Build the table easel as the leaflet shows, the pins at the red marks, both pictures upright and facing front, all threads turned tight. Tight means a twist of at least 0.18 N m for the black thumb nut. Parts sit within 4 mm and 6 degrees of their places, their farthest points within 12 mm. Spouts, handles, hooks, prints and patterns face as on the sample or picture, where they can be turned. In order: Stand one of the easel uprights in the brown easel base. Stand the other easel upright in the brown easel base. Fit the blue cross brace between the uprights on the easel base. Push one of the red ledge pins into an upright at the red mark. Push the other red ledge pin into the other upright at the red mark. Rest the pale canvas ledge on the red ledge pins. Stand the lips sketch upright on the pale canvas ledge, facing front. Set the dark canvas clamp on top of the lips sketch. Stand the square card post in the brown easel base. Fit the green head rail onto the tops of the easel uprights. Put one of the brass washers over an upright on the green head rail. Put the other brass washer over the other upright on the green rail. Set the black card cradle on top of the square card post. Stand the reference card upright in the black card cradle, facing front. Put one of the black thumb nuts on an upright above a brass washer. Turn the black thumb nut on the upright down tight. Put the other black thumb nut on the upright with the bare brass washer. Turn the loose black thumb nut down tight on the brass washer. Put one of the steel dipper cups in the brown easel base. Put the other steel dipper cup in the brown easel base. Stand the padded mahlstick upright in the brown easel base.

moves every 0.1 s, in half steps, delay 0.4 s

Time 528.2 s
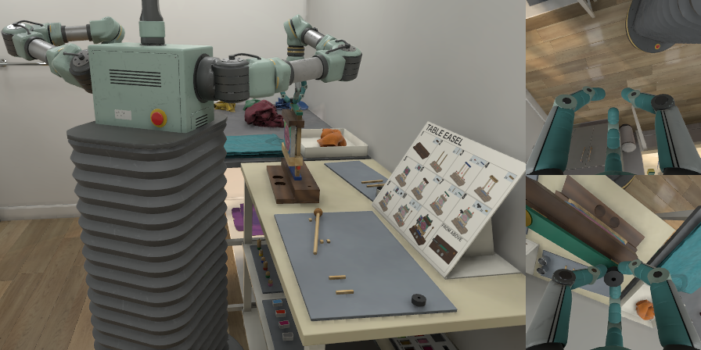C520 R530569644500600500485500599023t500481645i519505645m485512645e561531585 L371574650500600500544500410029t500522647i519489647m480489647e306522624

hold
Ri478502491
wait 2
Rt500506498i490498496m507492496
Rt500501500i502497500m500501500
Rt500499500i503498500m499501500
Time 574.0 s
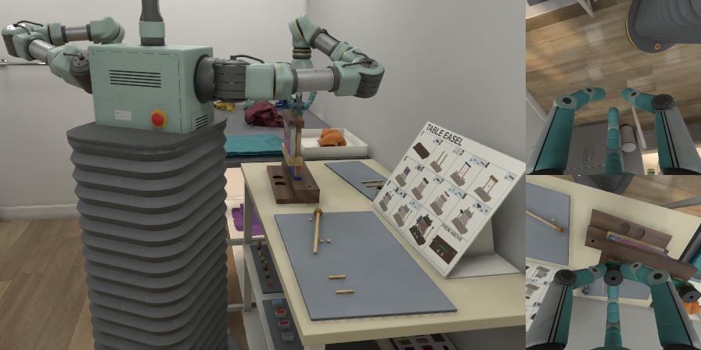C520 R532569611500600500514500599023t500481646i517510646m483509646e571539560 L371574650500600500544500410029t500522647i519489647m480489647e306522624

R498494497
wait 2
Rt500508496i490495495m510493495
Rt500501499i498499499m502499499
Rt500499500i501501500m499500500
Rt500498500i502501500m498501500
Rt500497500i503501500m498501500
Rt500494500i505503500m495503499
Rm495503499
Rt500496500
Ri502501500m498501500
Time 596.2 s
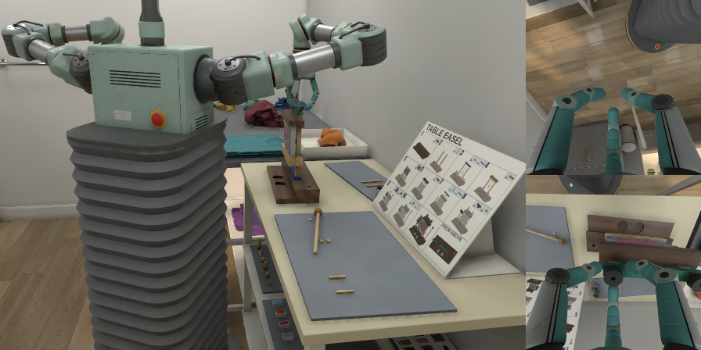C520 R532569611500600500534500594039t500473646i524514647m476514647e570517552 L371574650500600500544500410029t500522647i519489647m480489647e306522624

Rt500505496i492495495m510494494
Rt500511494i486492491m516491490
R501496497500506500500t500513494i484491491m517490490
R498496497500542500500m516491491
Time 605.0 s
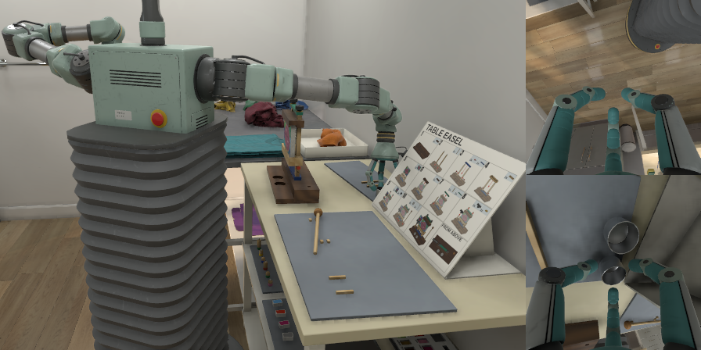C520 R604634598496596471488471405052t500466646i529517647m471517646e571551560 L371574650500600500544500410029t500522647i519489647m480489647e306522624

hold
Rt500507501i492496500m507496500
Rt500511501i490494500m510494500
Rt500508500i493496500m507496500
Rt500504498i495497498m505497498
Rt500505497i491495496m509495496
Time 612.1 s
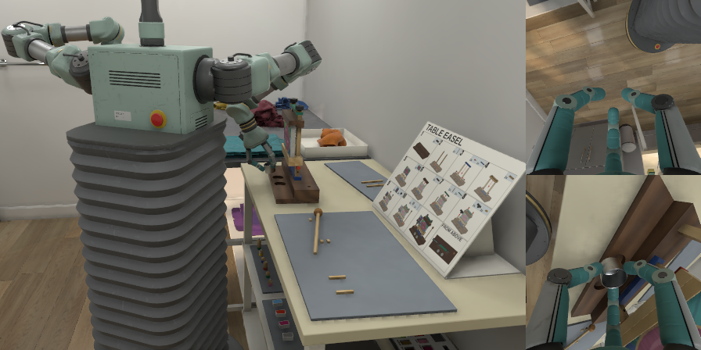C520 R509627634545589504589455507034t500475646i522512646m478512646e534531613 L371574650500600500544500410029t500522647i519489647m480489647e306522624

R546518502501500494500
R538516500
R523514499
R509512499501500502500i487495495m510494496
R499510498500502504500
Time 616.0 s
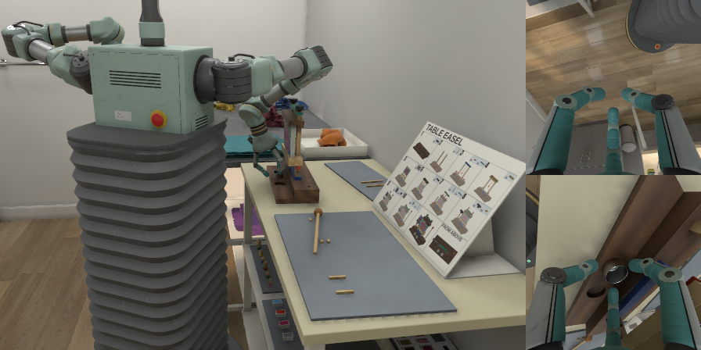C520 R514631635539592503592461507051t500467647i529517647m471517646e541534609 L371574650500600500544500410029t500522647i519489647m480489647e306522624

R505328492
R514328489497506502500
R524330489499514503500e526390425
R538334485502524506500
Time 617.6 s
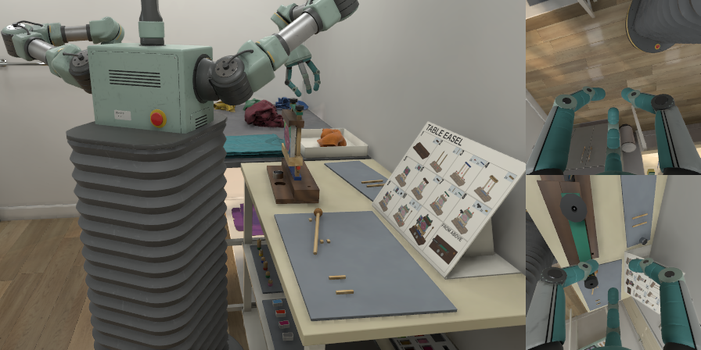C520 R543558624533593484581463453051t500467647i529517647m471517646e553492570 L371574650500600500544500410029t500522647i519489647m480489647e306522624

R634600465504550500500
R628606463503548501500
R627610465503546501500
R620614464503544501500
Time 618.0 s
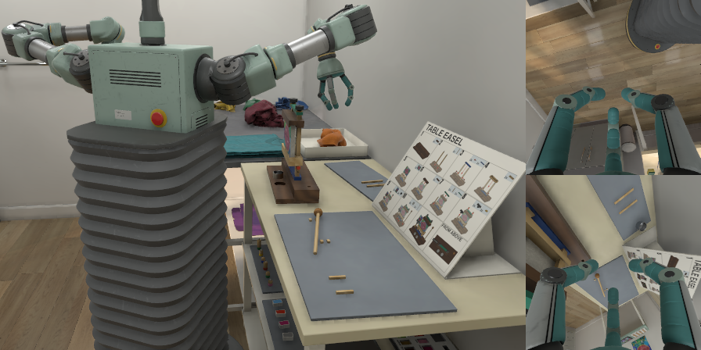C520 R567570618524594476561466428051t500467647i529517647m471517646e565507562 L371574650500600500544500410029t500522647i519489647m480489647e306522624

R617618464503540501500
R610620464501530502500
R603620465502520503500
R588610468502512503500
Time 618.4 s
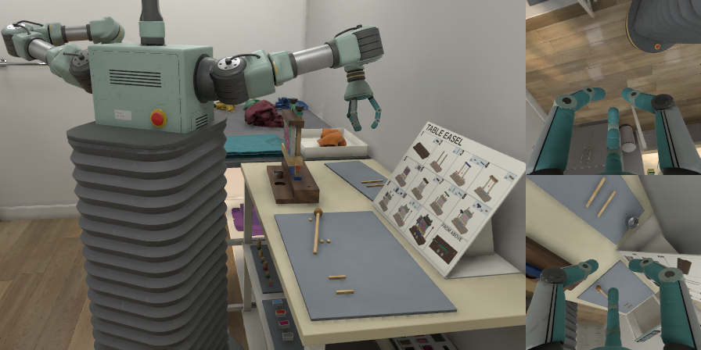C520 R588587612516595472539468414051t500467647i529517647m471517646e569520559 L371574649500600500544500410029t500522647i519489647m480489647e306522624

R573594473505508504500
R553570478
R534546486
R516524492
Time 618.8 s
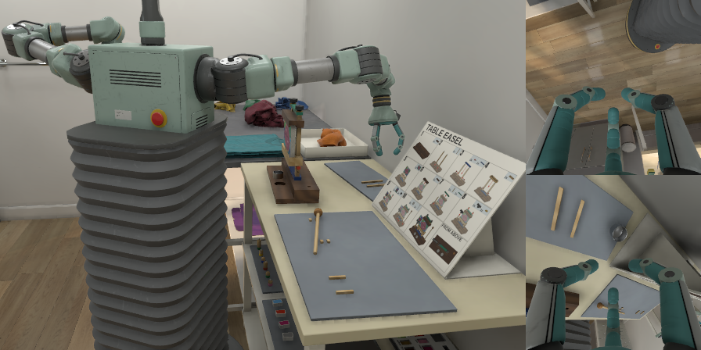C520 R607607606508595469521468408051t500467647i529517647m471517646e570532563 L371574650500600500544500410029t500522647i519489647m480489647e306522624

R504508495
hold
hold
hold
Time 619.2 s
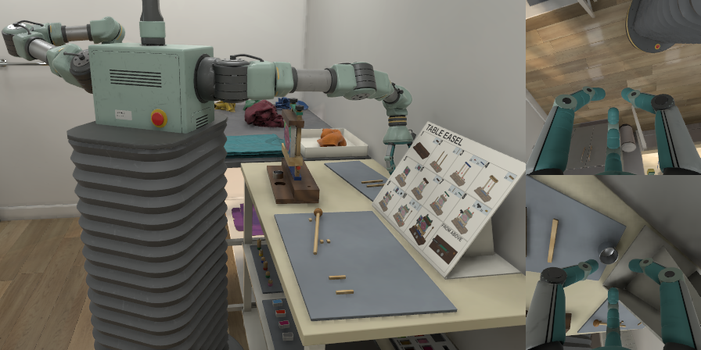C520 R617621602505595471518470406051t500467647i529517647m471517646e569543569 L371574650500600500544500410029t500522647i519489647m480489647e306522624

hold
hold
hold
hold
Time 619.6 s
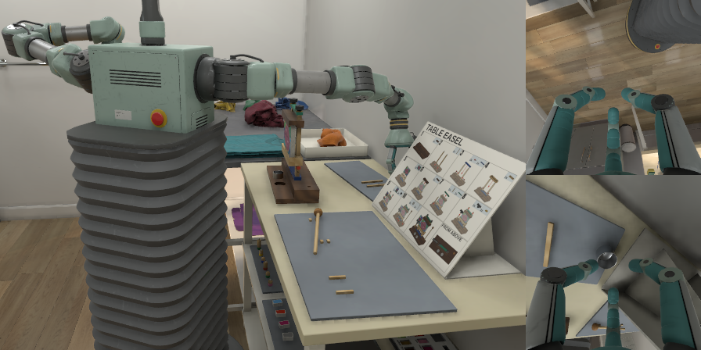C520 R618623602506596471519471406051t500467647i529517647m471517646e568545569 L371574649500600500544500410029t500522647i519489647m480489647e306522624

R494496499
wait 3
R496512498
R496528498
R494550499
R496560498
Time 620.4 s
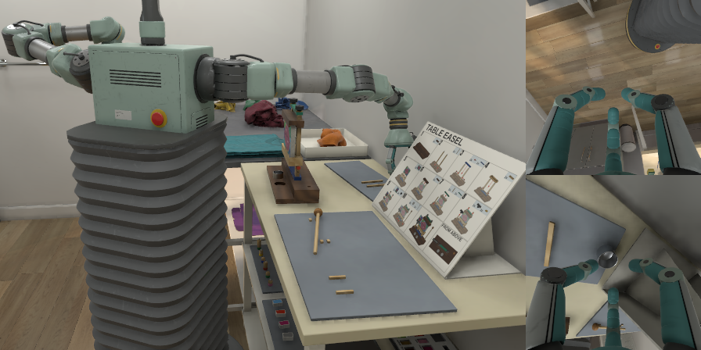C520 R618623602506596471519471406051t500467647i529517647m471517646e569544569 L371574650500600500544500410029t500522647i519489647m480489647e306522624

R496554498
R496540498
R496522498
hold
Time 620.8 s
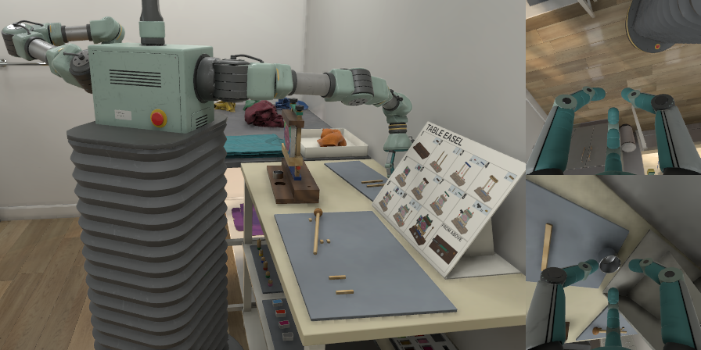C520 R617628602506596471519471406051t500467647i529517647m471517646e568547570 L371574649500600500544500410029t500522647i519489647m480489647e306522624

hold
hold
hold
Rt500509500i493496500m507496500
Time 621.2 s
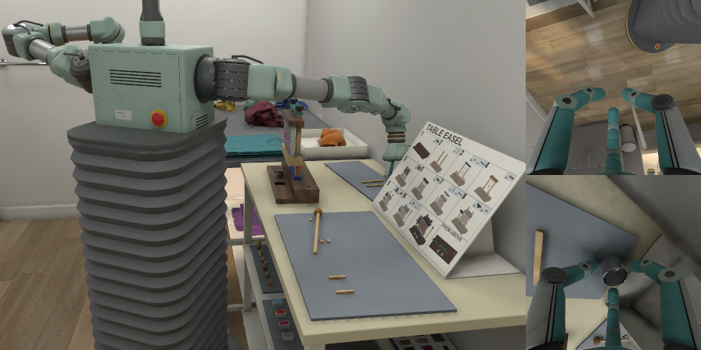C520 R617635602506596471519470406051t500467647i529517647m471517646e566553573 L371574650500600500544500410029t500522647i519489647m480489647e306522624

Rt500512500i490494500m510495500
Rt500502500i496497500m504498500
Rt500504498i494497498m505497498
Rt500507497i490495496m509495496
Rt500510496i487493494m512493495
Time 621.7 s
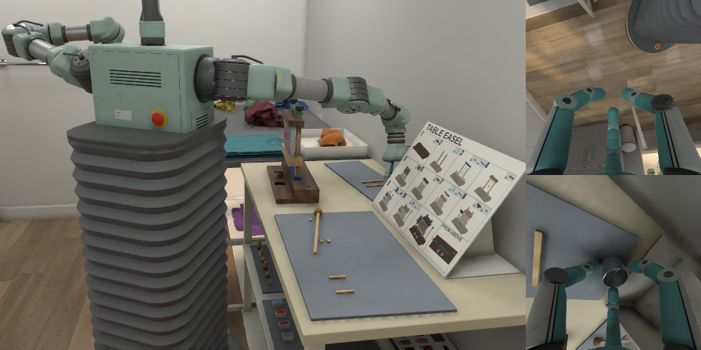C520 R617635602506596471519471406043t500472647i526515647m474515646e566553573 L371574650500600500544500410029t500522647i519489647m480489647e306522624

Rt500509497
hold
Rm512495496
Ri489494496
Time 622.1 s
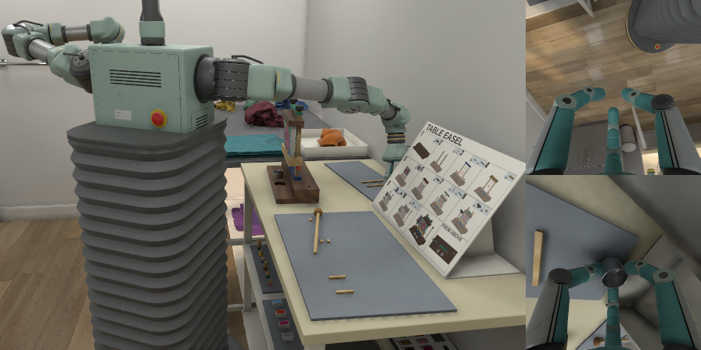C520 R617635602506596471519471406035t500475646i523513646m477513646e566553573 L371574650500600500544500410029t500522647i519489647m480489647e306522624

hold
hold
R498478497
R498456497
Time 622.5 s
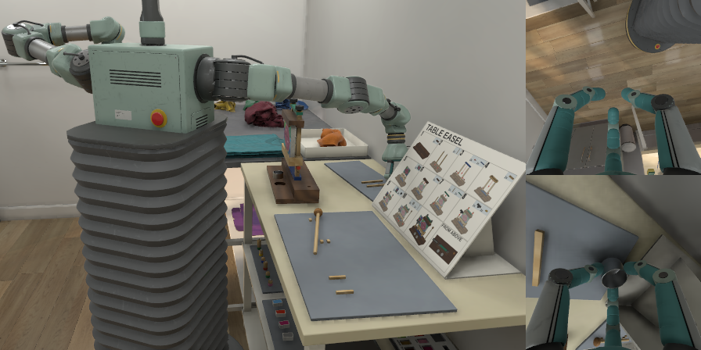C520 R617635602506596471519471406034t500476646i522512646m477512646e566553573 L371574650500600500544500410029t500522647i519489647m480489647e306522624

R487420494
R473392491
R446374487
R425370483
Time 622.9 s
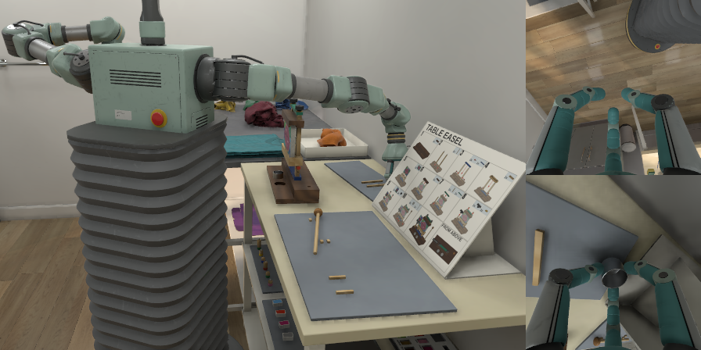C520 R617634602506596471519471406034t500476646i523513646m478513646e566553573 L371574650500600500544500410029t500522647i519489647m480489647e306522624

R409372480
R403376481
R410388481
R422402486e502466458
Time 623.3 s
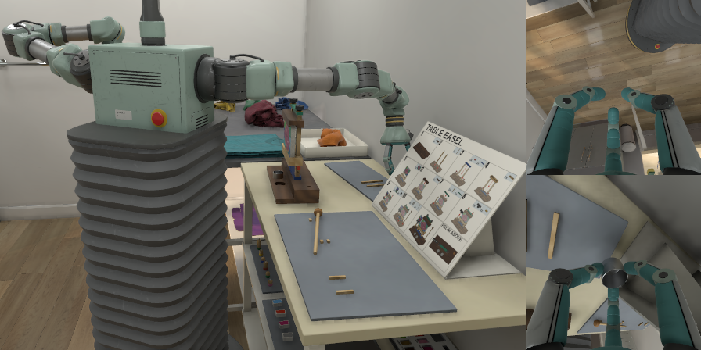C520 R613618601506596471519471406034t500476646i523513646m478513646e570541564 L371574650500600500544500410029t500522647i519489647m480489647e306522624

R442428487
R461450491
R478472495
hold
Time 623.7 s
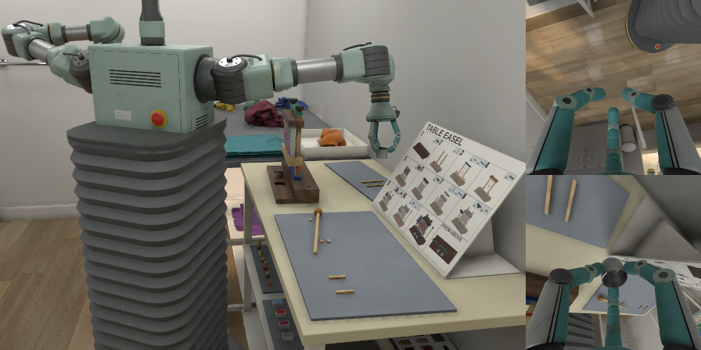C520 R598598598506596472519471406034t500476646i523513646m478513646e573529550 L371574649500600500544500410029t500522647i519489647m480489647e306522624

R496494498
hold
hold
hold
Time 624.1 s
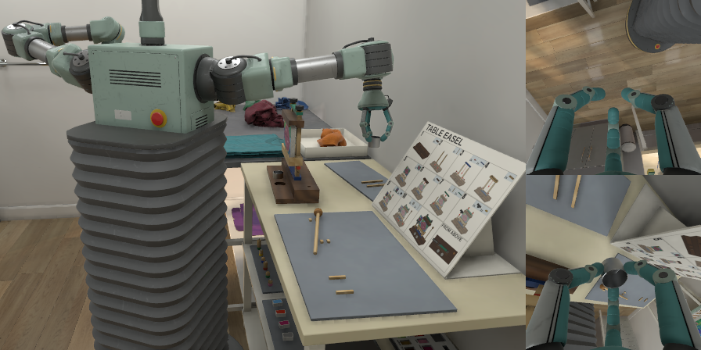C520 R592591597506596472519471406034t500476646i523513646m478513646e573526546 L371574650500600500544500410029t500522647i519489647m480489647e306522624

hold
B494496491
Ri488495495 B483488475
B470479456
B460472442
B453469433
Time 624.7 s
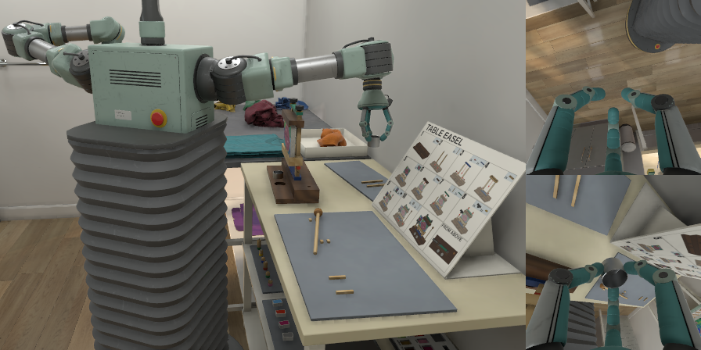C520 R592590597506596471519471406034t500476646i523513646m478513646e573526546 L371574650500600500544500410029t500522647i519489647m480489647e306522624

B451468431
B456471437
R492492510500500500500 B466476450
B478485467
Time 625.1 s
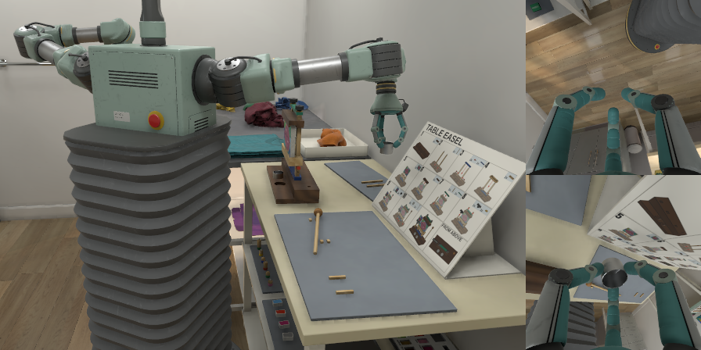C520 R599590570503595470509470405034t500476646i522513646m478513646e575526519 L384575644500600499535499406029t500522647i519489647m480489647e317522624

hold
hold
hold
hold
